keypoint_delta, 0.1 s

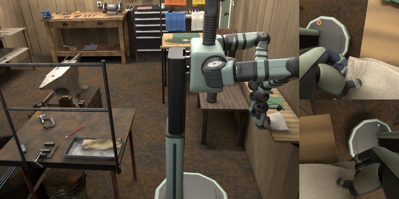R 596 809 1158, 69 66 31, -60 75 -27, 13, tips 13 27 103, 17 53 104, 4 52 105, -11 52 102. L 606 808 1245, 60 65 -46, 51 -76 -41, 14, tips 12 -26 104, 18 -53 105, 3 -53 105, -11 -53 102. Base. Camera 1724, -2 47 88, 100 4 0

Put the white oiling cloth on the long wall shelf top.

R499501500509489502498506497t500494501i500506501m500506500r500506500 L500501500505490494497503500t500505501i500495500m500495500r500495500 B500500500
